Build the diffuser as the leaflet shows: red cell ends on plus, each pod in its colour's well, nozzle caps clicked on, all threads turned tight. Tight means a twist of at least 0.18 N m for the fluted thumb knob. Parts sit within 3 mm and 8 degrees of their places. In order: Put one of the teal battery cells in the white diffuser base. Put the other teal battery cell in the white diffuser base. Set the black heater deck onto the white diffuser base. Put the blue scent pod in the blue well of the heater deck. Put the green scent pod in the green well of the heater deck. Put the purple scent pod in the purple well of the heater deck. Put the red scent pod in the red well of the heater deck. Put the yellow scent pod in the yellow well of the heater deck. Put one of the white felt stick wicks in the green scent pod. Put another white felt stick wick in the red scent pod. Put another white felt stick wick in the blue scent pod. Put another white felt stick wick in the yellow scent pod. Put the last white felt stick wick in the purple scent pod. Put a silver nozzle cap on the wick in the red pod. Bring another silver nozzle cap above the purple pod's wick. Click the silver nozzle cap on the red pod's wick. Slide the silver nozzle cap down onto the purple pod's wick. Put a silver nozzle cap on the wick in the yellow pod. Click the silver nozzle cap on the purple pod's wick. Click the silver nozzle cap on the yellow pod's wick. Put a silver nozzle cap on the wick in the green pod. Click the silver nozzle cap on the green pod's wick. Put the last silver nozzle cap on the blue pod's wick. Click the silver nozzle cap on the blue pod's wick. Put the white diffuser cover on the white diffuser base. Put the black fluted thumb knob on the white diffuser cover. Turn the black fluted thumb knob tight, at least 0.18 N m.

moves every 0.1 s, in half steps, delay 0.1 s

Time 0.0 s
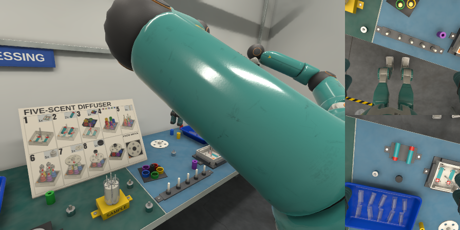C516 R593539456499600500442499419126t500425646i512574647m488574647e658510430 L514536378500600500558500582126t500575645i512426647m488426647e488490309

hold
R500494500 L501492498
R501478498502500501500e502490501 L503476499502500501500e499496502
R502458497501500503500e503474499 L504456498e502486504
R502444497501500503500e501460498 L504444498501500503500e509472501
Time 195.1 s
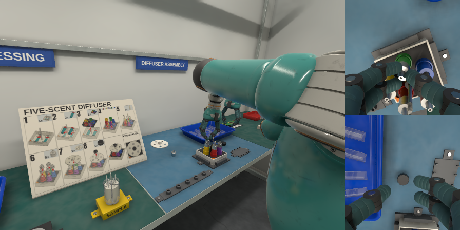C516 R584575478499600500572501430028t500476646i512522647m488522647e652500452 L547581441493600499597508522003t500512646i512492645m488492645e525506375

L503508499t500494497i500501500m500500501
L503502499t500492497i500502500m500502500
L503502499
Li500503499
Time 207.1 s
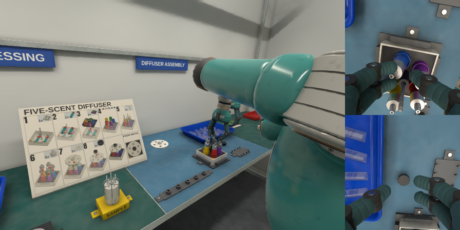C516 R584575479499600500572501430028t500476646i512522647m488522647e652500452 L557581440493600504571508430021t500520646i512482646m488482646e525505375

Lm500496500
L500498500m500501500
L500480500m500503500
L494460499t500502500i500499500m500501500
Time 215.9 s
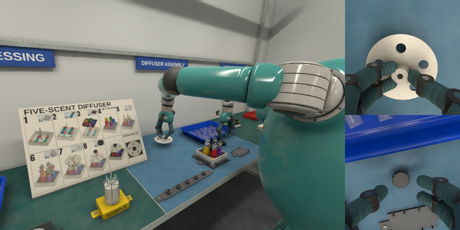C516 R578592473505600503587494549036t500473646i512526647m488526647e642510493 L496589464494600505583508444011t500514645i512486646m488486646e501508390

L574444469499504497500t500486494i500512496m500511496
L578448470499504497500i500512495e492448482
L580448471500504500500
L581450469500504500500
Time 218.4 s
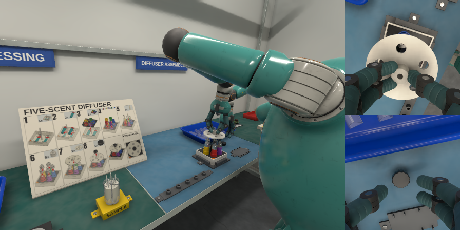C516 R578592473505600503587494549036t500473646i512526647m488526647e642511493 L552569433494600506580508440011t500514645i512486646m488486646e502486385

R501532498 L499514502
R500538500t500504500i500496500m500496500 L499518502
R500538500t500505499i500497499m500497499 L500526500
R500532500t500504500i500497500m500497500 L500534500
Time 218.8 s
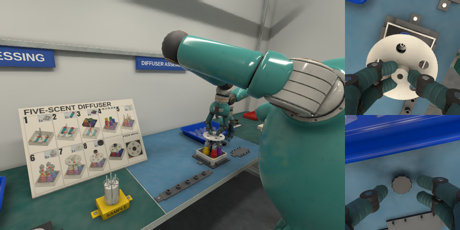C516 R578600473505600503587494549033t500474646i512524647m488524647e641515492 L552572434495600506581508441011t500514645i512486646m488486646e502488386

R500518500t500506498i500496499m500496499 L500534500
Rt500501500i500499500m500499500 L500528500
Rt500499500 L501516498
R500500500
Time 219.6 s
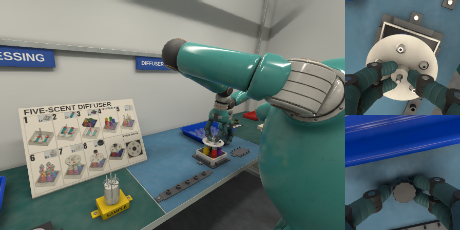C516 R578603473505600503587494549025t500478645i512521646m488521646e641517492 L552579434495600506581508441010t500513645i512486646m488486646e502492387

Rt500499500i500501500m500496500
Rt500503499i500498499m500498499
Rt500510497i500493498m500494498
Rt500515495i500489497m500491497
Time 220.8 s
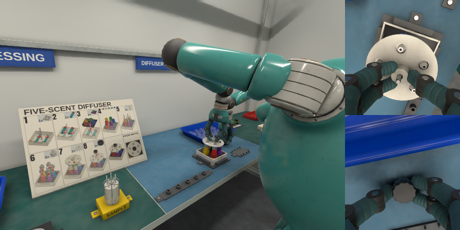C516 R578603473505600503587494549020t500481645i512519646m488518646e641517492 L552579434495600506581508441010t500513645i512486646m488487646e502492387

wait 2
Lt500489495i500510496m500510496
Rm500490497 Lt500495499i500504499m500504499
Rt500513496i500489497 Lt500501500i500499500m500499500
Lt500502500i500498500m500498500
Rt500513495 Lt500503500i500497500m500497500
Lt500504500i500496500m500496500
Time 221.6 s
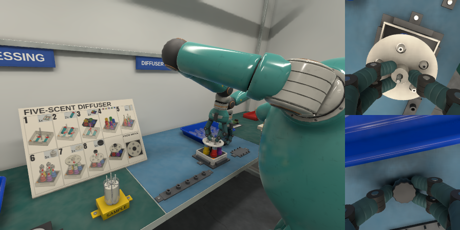C516 R578603473505600504587494549020t500481645i512519646m488518646e641517492 L552579434495600506581508441015t500516645i512484646m488485646e502492387

Rt500514494i500488496m500489496 Lt500508500i500492500m500492500
Li500494500
Rt500514494
Rm500488496
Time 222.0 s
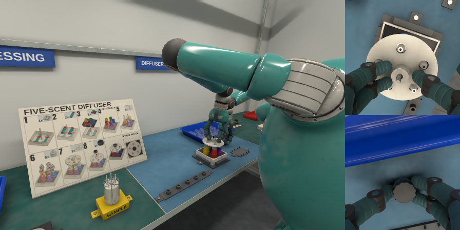C516 R578603473505600504587494549020t500481645i512519646m488518646e641517492 L552579434495600506581508441029t500523645i512477646m488478646e502492387

hold
Lt500501500
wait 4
R498498499 L500498500
R495478492498498499500 L500482500
R489454484498492499500 L498460499t500503500i500497500m500497500
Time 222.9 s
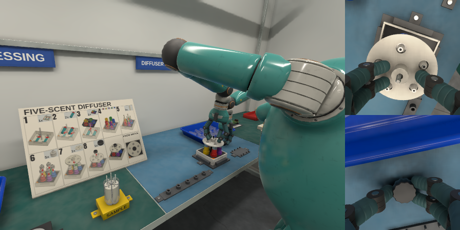C516 R578601472505600503586494550020t500481645i512519646m488518646e641516492 L552577434495600506581508441031t500525645i512476646m488476646e502491387

R481442473500462500500 L479450488t500504500i500496500m500496500
R476444462500424500500 L454456475498500499500
R471448459500404500500 L433472465497500498500
R471454459500400500500 L418492458497500498500
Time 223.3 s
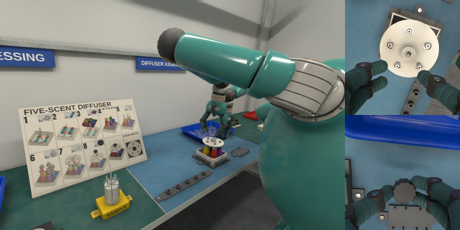C516 R573589465503600505553494585020t500481645i512519646m488518646e636509491 L543568429495600505581507441039t500528645i512473646m488473646e497486376

R473460459498398499500 L413508455498500496500i500499500e463502413
R472462460498400499500 L413514455498500496500e469504414
R472464460497400501500 L415518455497500498500e476510418
R474466461497400501500 L414518456497500498500e483510423
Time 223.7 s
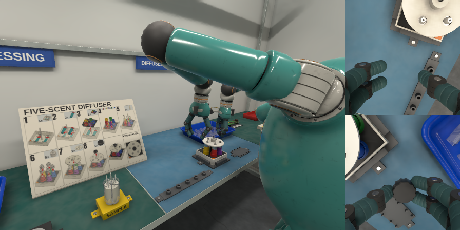C516 R566580456499600505479495598020t500481645i512519646m488518646e630504489 L524571418498600503581504441039t500529645i512472646m488472646e489487356

R472468460500400500500 L423518461497500498500e488508435
R472472460500398500500 L436520467497500498500e492510451
R472472460500400500500 L462512482
R473472463499400502500 L487502495500500500500
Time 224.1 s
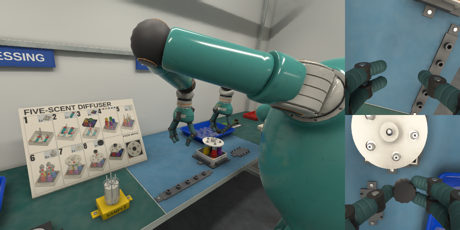C516 R560573447495600503417494555020t500481645i512519646m488518646e624500486 L510574411499600501581501441039t500529645i512472646m488472646e488489345

R474478461498400499500
R472480460500402500500 L500500500
R471488459500422500500
R472500460500448500500
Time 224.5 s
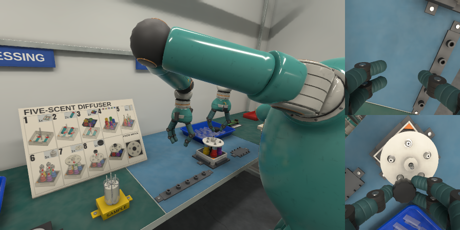C516 R554569438495600499401495489020t500481645i512519646m488518646e617500482 L510574411499600501581501441039t500529645i512472646m488472646e488489345

R483504474500472500500
hold
hold
hold
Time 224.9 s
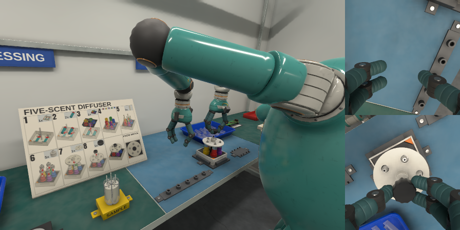C516 R552569434495600499403495476020t500481645i512519646m488518646e613501480 L510574411499600501581501441039t500529645i512472646m488472646e488489345

R500500500
R500502500
R499510502i500487495
R499516502497500501500
R500518500
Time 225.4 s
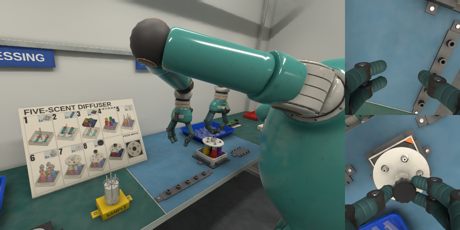C516 R552571434495600499403495477020t500481645i512519646m488518646e614502480 L510574411499600501581501441039t500529645i512472646m488472646e488489345

R500518500500500500500
R500516500
R500514500
hold
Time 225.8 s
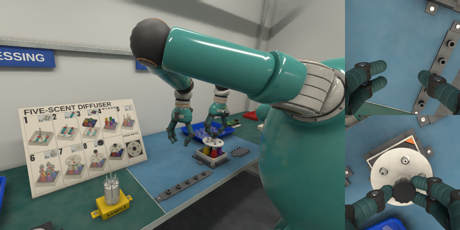C516 R552575435495600498403494476020t500481645i512518646m488518646e613504480 L510574411499600501581501441039t500529645i512472646m488472646e488489345

hold
hold
R499502497500548500500t500518493i500486495m500487496e495492497
R499502497500594500500t500524489i500481492m500483493
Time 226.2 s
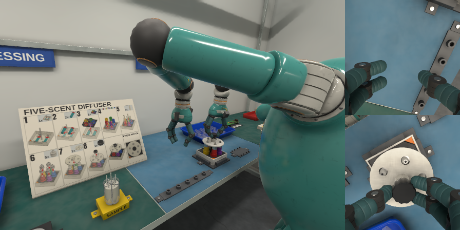C516 R552575435494600499401494491020t500481645i512518646m488518646e613503480 L510574411499600501581501441039t500529645i512472646m488472646e488489345

R499502497500610500500m500482493
R498502496500614500500t500525489
R498502496500614500500m500482493
R497502498500614500500
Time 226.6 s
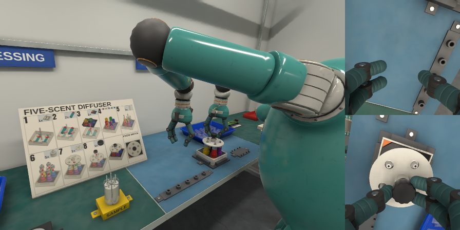C516 R552575434495600503427494568019t500481645i512518645m488517646e611503479 L510574411499600501581501441039t500529645i512472646m488472646e488489345

R495502497500614500500e486494489
R494502499500614500500
R496502500500614500500
R496502500500612500500
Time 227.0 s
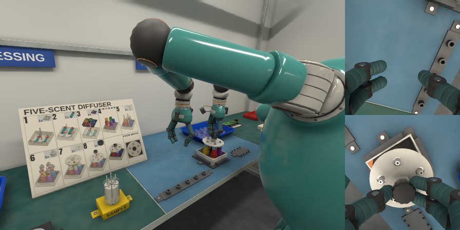C516 R551575434500600505503495600019t500481645i512518646m488517646e609502477 L510574411499600501581501441039t500529645i512472646m488472646e488489345

R495502501500614500500
R495502501500614500500
R496502502500614500500e496496495
R496502502500612500500
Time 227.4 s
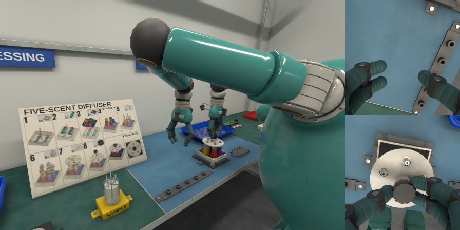C516 R551575434504600503577495563019t500482645i512518646m488518646e607502476 L510574411499600501581501441039t500529645i512472646m488472646e488489345

R498502503500614500500
R498502503501614498500
R500502504501614498500
R500502504500612500500
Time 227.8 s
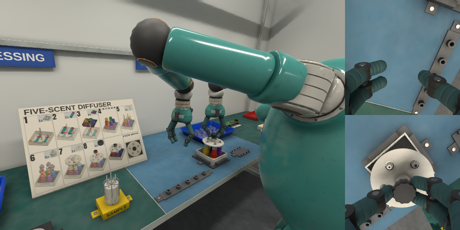C516 R551575435506600499598494483019t500482645i512518646m488518646e608502476 L510574411499600501581501441039t500529645i512472646m488472646e488489345

R501502503500614500500
R502502504501612498500e509488505
R502502504501612498500
R503502502500612500500
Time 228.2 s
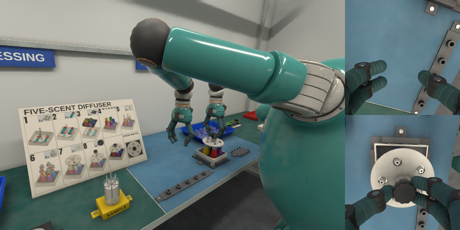C516 R551575435503600495551494414019t500482645i512518646m488518646e610500477 L510574411499600501581501441039t500529645i512472646m488472646e488489345

R503502502500612500500
R503504499501614498500
R503502499501614498500
R503502499500604500500
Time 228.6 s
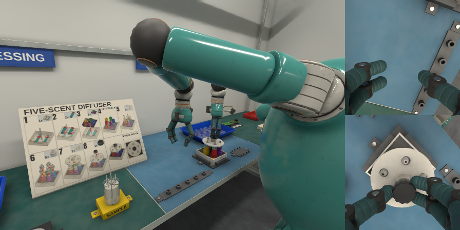C516 R551575435499600495469495405019t500482645i512518646m488518646e612497478 L510574411499600501581501441039t500529645i512472646m488472646e488489345

R503504499500564500500
R501502498500522500500
hold
hold
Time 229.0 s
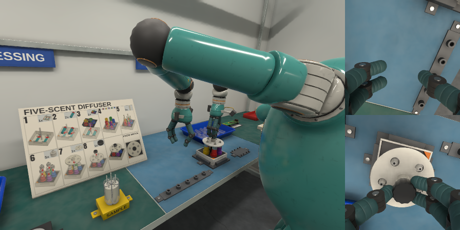C516 R551575435497600495443494418020t500481645i512519646m488518646e612496479 L510574411499600501581501441039t500529645i512472646m488472646e488489345

Rt500518492i500485495m500485495
Rt500506498i500495499m500495499
Rt500499500i500501500m500501500
Rt500498500i500502500m500502500
Rt500497500i500503500m500503500
Rt500497500i500503500m500503500
Rm500503500
Rt500498500
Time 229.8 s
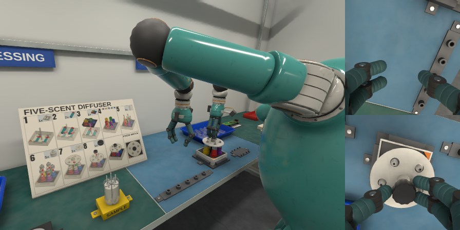C516 R552575435497600495443494418028t500477645i512522646m488522646e612496479 L510574411499600501581501441039t500529645i512472646m488472646e488489345

R500500500500492500500i500501500m500502500
R499500502500454500500t500498500i500501500
R497500501500414500500i500501500
R497500501500396500500m500501500
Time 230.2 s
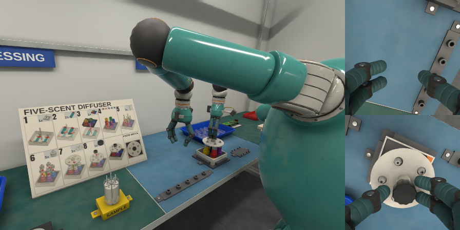C516 R551575435499600495474494404031t500475645i512523646m488524646e612498478 L510574411499600501581501441039t500529645i512472646m488472646e488489345

R497500501500392500500
R497500501500390500500i500501500
R498500499500392500500
R497500498500392500500
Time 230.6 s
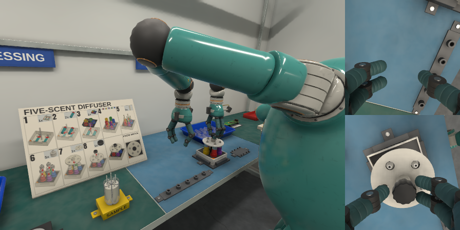C516 R551575435503600496554495416032t500475645i512524646m488524646e610500477 L510574411499600501581501441039t500529645i512472646m488472646e488489345

R497500498500392500500
R498500499500390500500
R499500497500390500500
R499500497498392499500
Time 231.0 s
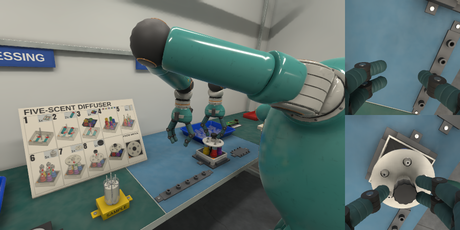C516 R551575435505600500598495483032t500475645i512524646m488524646e608502476 L510574411499600501581501441039t500529645i512472646m488472646e488489345

R499500497500392500500
R499500497499390502500e497496498
R502500497499390502500
R501500498500392500500
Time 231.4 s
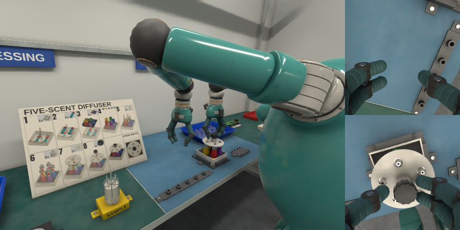C516 R551575434504600504579495561032t500475645i512524646m488524646e607502475 L510574411499600501581501441039t500529645i512472646m488472646e488489345

R501500498500392500500
R504500498500390500500
R503500499500392500500
R502500501500392500500
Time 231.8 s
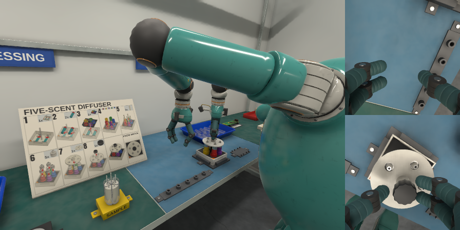C516 R551575434500600506508494600032t500475645i512524646m488524646e608502476 L510574411499600501581501441039t500529645i512472646m488472646e488489345

R502500501500392500500
R503500499498392499500
R503500499498392499500
R503500502500392500500
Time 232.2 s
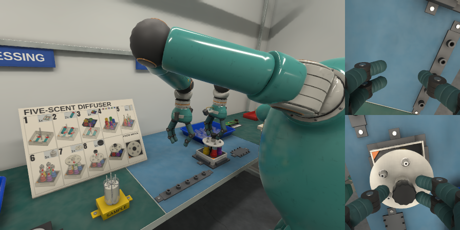C516 R551575434496600503432495573032t500475645i512524646m488524646e610503478 L510574411499600501581501441039t500529645i512472646m488472646e488489345

R502500504499392502500
R501500503500390500500
R501500503500390500500
R501500503500392500500
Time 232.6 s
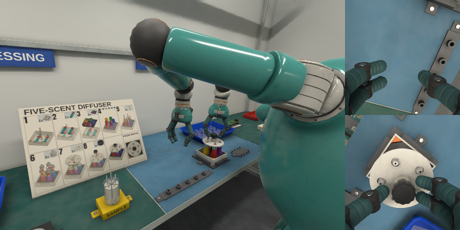C516 R552575434494600499400494500032t500475645i512524646m488524646e613504480 L510574411499600501581501441039t500529645i512472646m488472646e488489345

R501500503500398500500t500503500i500497500m500496500e505498503
R499500502500438500500t500504500i500496500
R499500502500478500500t500504500m500495500
Rt500504500i500496500m500495500
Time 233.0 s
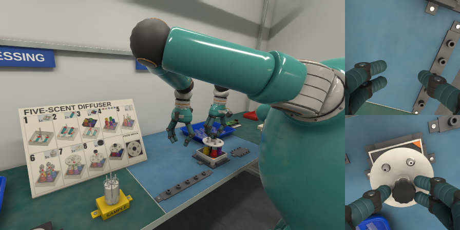C516 R552575435495600497412494452026t500478645i512521646m488521646e613504480 L510574411499600501581501441039t500529645i512472646m488472646e488489345

Rt500504500i500496500m500495500
Rt500499500m500501500
Rt500504499m500497499
R500500500t500514495i500491497m500489496
Rt500523490i500484494m500482493
Rt500518493i500487495m500486495
Ri500486495m500485495
Rt500517493
hold
Rt500518493
hold
R500500500500508500500t500519492i500485495m500484495
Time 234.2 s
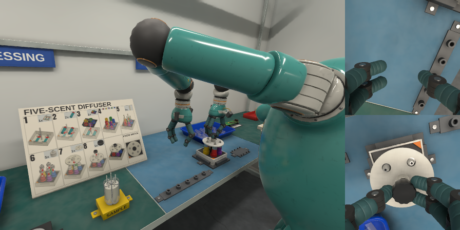C516 R552575435495600497412494453020t500481645i512518646m488518646e613504480 L510574411499600501581501441039t500529645i512472646m488472646e488489345

R501500498500546500500t500520491i500485494m500484494
R499500497500588500500
R499500497500606500500i500485494
R499500497500608500500
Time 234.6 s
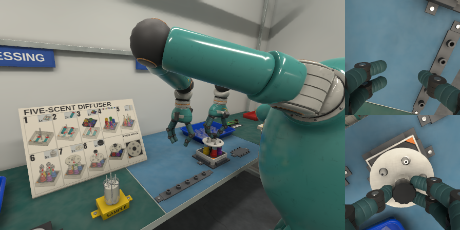C516 R552575435494600499400494496019t500481645i512518646m488518646e613503480 L510574411499600501581501441039t500529645i512472646m488472646e488489345

R498500496500608500500t500522490i500484494m500483493
R498500496500610500500
R497500498500610500500t500523490i500483494m500482493e487492490
R497500498500610500500t500525488i500481493m500480492
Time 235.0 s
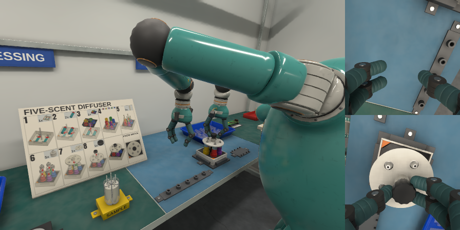C516 R552575434496600504429494571019t500481645i512518646m488518646e610503478 L510574411499600501581501441039t500529645i512472646m488472646e488489345

R497500498500610500500
R496500500500610500500
R496500500500608500500
R496500500500610500500
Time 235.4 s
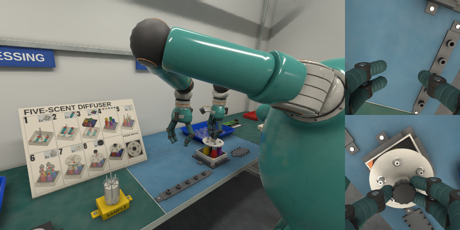C516 R551575434500600505504495600019t500481645i512518646m488518646e608502476 L510574411499600501581501441039t500529645i512472646m488472646e488489345

R495500501500610500500
R496500502500610500500e496494495
R496500502500610500500
R496500502500610500500
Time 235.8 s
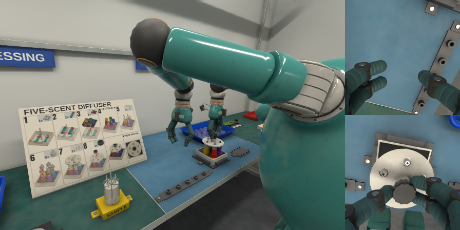C516 R551575434504600504577495564019t500482645i512518646m488518646e607502475 L510574411499600501581501441039t500529645i512472646m488472646e488489345

R499502502500610500500
R501502503500608500500
R501500503500610500500
R501502503501610498500
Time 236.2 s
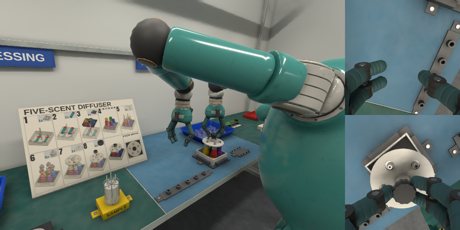C516 R551575435505600499599495486019t500482645i512518646m488518646e608502476 L510574411499600501581501441039t500529645i512472646m488472646e488489345

R501502503501608498500
R502502501500610500500e509488505
R503502502500610500500
R504502500500608500500
